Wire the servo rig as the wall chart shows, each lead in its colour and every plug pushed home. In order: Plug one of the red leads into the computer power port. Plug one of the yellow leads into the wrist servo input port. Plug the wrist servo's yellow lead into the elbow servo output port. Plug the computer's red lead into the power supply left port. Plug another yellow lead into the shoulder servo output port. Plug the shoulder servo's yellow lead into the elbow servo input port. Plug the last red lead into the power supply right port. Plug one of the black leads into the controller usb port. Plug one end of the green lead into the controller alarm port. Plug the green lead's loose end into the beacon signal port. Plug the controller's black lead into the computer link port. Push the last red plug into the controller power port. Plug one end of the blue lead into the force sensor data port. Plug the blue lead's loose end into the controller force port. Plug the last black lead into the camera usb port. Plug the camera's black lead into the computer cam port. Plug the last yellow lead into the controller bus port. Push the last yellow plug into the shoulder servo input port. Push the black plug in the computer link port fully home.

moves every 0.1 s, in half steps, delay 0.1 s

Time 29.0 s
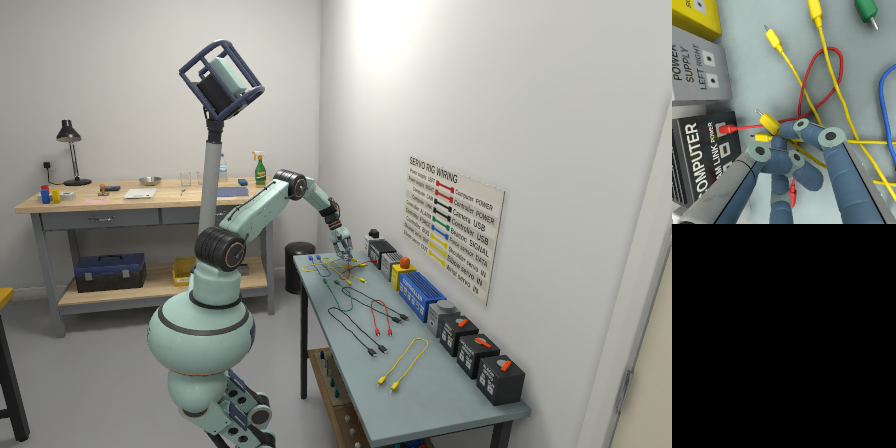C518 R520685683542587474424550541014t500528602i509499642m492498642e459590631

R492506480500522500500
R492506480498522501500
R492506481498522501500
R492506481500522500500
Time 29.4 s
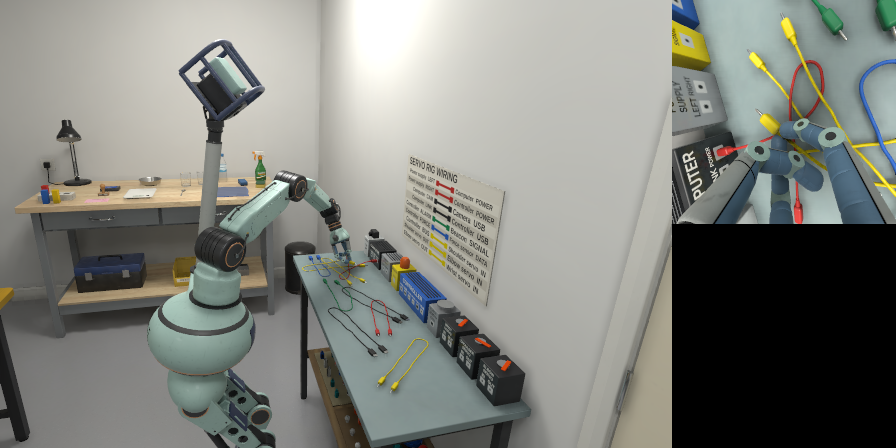C518 R518686678537587467432550553014t500528602i509499642m492498642e460591631

R491506482500520500500
R492506481500520500500
R492508481500520500500
R492510481498518501500
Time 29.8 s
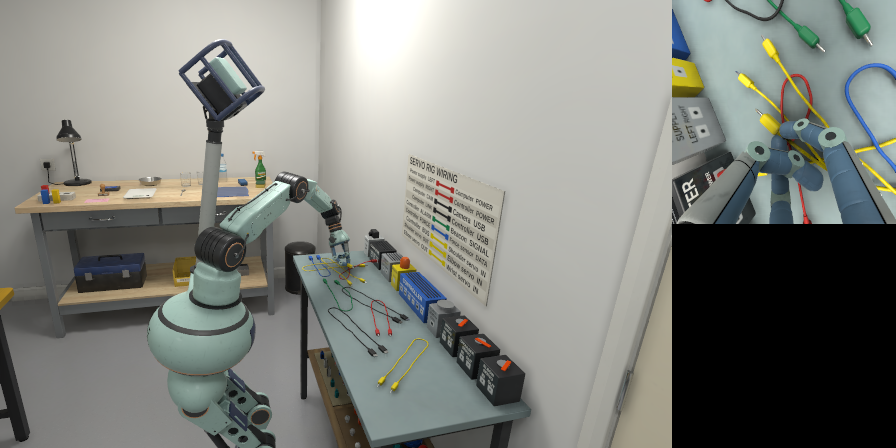C518 R516688674532587461441550564014t500528602i509499642m492498642e461592631

R492510481498516501500
R493512483500516500500
R494516485500516500500
R496522488500510500500
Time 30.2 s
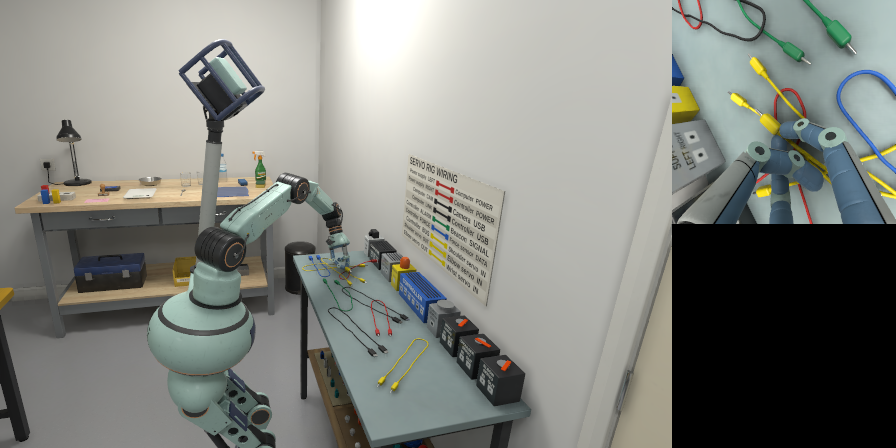C518 R515690670526586457450550571014t500528602i509499642m492498642e462593630

R499522494500504500500
R499514498
hold
R500500500
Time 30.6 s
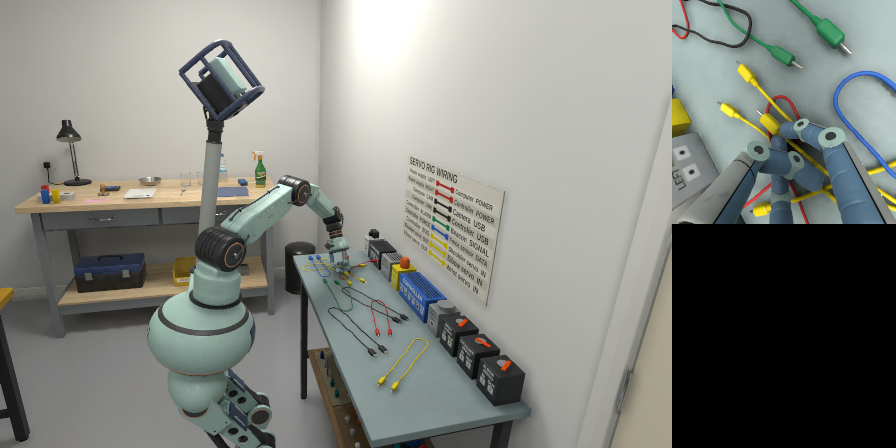C518 R514694668524586456454550573014t500528602i509499642m492498642e463595631

hold
Rt500500499i505503501m494504502
Rt500500498i508505499m491505500
Ri508505499m492505499
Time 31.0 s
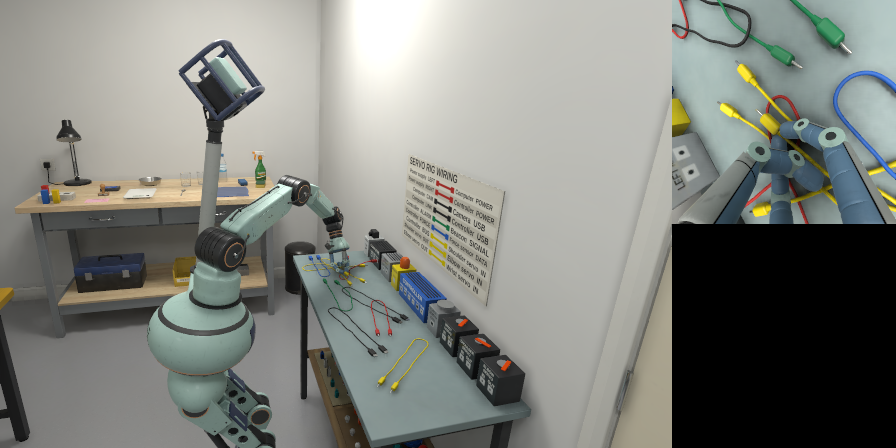C518 R514694668524586456454550573015t500528602i509499643m491499642e463595631

Ri510507501m490507502
Rt500500501i503505504m496506504
Ri499504504m501504504
Rt500500502i498503503
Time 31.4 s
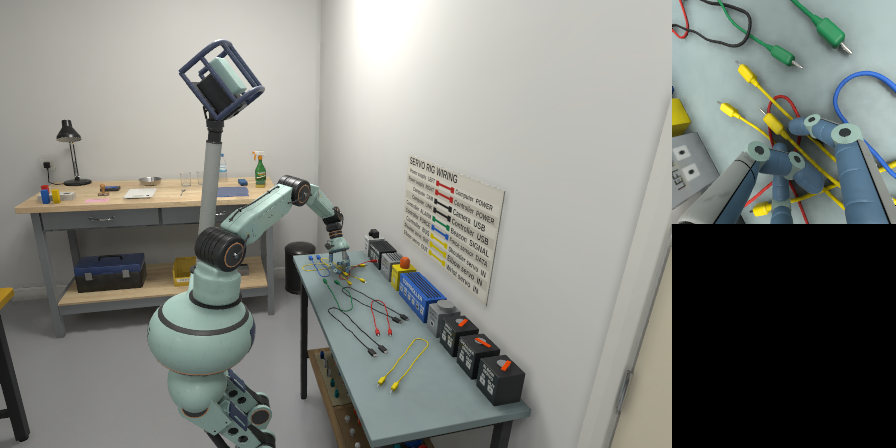C518 R514694668524586456454550573029t500528600i518505643m481506644e463595631

Ri498503502m503501501
R500504500
Ri499504502m502501500
hold
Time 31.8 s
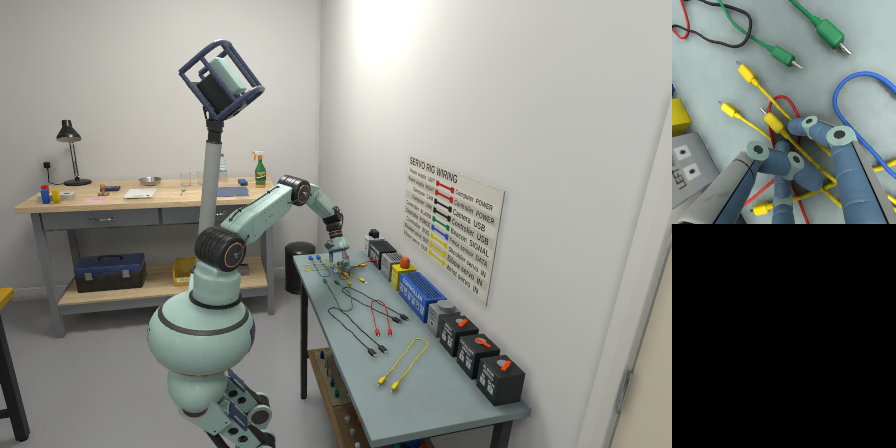C518 R514694668524586456454550573026t500528602i516505645m484508646e463595631

hold
R500482509499500498500
R503462514498496496500
R526470498495490494500
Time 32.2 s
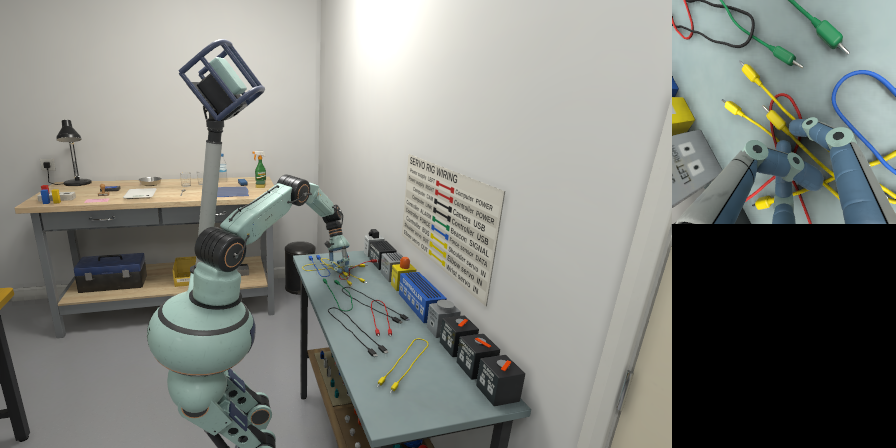C518 R514691670525586455454551573026t500528602i515508646m485508646e462595631

R551490476493484490500
R557502470493484490500
R548504475494488492500
R534504482495490494500
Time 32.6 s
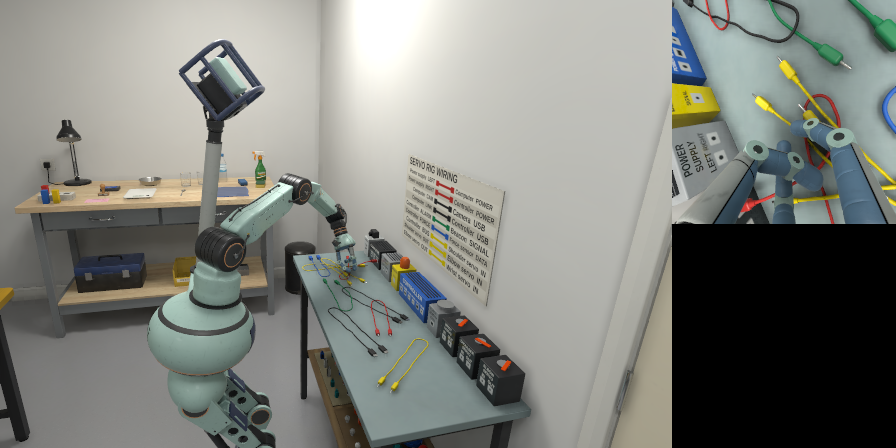C518 R524688665534582454450557565026t500528602i515509647m485508646e464593629

R522502486497492495500
R511500492
R504500498
hold
